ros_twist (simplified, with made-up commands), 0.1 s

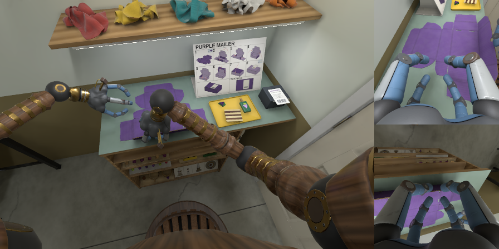R 514 106 953, 15 27 -95, 61 74 30, 35, tips 0 -27 179, 27 0 179, 0 27 179, -28 0 179. L 708 240 972, 25 -73 -63, -60 -63 49, 60, tips 0 39 179, 39 0 179, 0 -41 179, -40 0 179. Base. Head -7 57. Camera 105 -5 1643, 53 -7 -84, -13 -99 0

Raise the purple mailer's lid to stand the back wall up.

right_twist: {linear: {x: 0.004, y: -0.001, z: 0.001}, angular: {x: 0.00, y: 0.00, z: 0.00}}
right_gripper: {position: 0.035}
right_thumb: {thumb_x: 0.000, thumb_y: 0.000, thumb_z: 0.000}
right_index: {index_x: 0.000, index_y: 0.000, index_z: 0.000}
right_middle: {middle_x: 0.000, middle_y: 0.000, middle_z: 0.000}
right_ring: {ring_x: 0.000, ring_y: 0.000, ring_z: 0.000}
left_twist: {linear: {x: 0.192, y: 0.041, z: -0.041}, angular: {x: -0.86, y: -0.37, z: 0.59}}
left_gripper: {position: 0.060}
left_thumb: {thumb_x: 0.000, thumb_y: 0.000, thumb_z: 0.000}
left_index: {index_x: 0.000, index_y: 0.000, index_z: 0.000}
left_middle: {middle_x: 0.000, middle_y: 0.000, middle_z: 0.000}
left_ring: {ring_x: 0.000, ring_y: 0.000, ring_z: 0.000}
cmd_vel: {linear: {x: 0.000, y: 0.000}, angular: {z: 0.00}}
head: {pan: 0.00, tilt: 0.00}
